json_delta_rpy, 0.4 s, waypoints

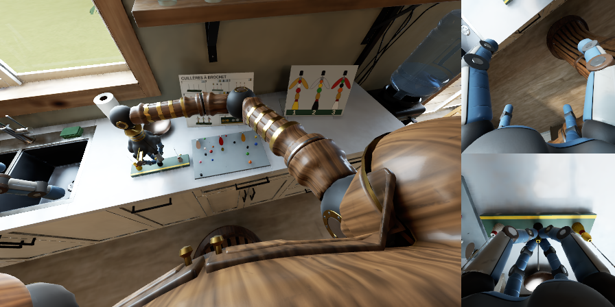R 595 216 80, 0 0 -100, 76 64 0, 10, tips 0 -15 178, 15 0 178, 0 15 178, -14 0 178. L 265 360 484, 0 0 -100, 15 -99 0, 195, tips 0 110 179, 110 0 179, 0 -110 179, -110 0 179. Base. Camera 102 -17 749, 52 -17 -84, -30 -95 0

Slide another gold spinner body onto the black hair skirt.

{"right": {"position": {"x": -0.1, "y": 0.1, "z": 0.1}, "thumb": {"thumb_x": 0.0, "thumb_y": -1.2, "thumb_z": 0.0}, "index": {"index_x": 1.2, "index_y": 0.0, "index_z": 0.1}, "middle": {"middle_x": 0.0, "middle_y": 1.1, "middle_z": 0.1}, "ring": {"ring_x": -1.2, "ring_y": -0.1, "ring_z": 0.0}}, "left": {"position": {"x": 0.1, "y": 0.0, "z": 0.0}, "ring": {"ring_x": -0.1, "ring_y": 0.0, "ring_z": 0.0}}}
